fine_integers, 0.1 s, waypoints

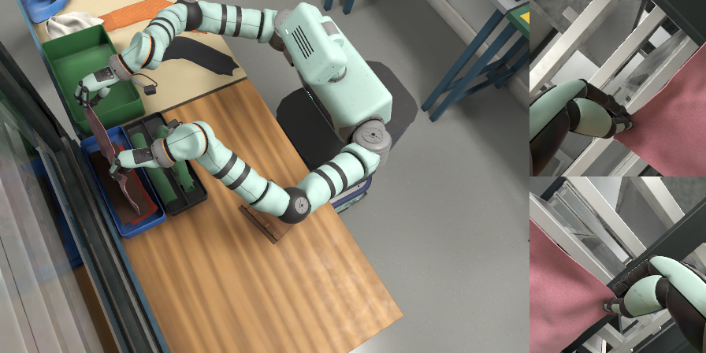R 780 -168 1060, 54 0 -84, 84 -1 54, 0, tips 13 33 105, 18 42 105, 4 42 105. L 782 46 1068, 57 -10 -82, -80 15 -58, 0, tips 17 -37 104, 20 -44 106, 4 -38 104. Base. Camera 741 506 1938, -27 -31 -91, -87 49 8
78041,-16760,105989,19017,18884,5592,0,1261,3257,10513,1800,4175,10524,442,4171,10543,78242,4634,106839,-17111,20503,-6446,0,1734,-3687,10435,2001,-4415,10562,446,-3753,10374,0,0,0

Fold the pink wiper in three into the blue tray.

77903,-16792,105955,18966,18974,5606,0,1552,5796,9432,1591,2668,9781,439,3293,10103,78117,4665,106815,-17119,20510,-6439,0,1534,-5772,9438,1671,-2960,9876,439,-3462,10188,15,-67,-2
